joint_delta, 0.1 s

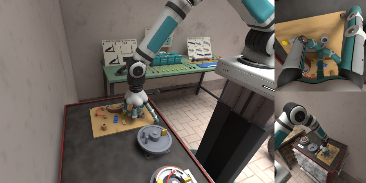R joints 16 48 99 -4 36 -34, 564 -154 14, -7 -2 -100, 93 37 -7, 8, tips 0 -11 132, 100 -32 140, 7 10 133, -6 10 133, -100 -32 140. Torso joints 881. Base. Camera 811 324 476, -39 -76 -52, -90 43 5

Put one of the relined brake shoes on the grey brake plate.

R499497501499503501492t500508494i497501502m495493494r505493494l503501502 B500500500
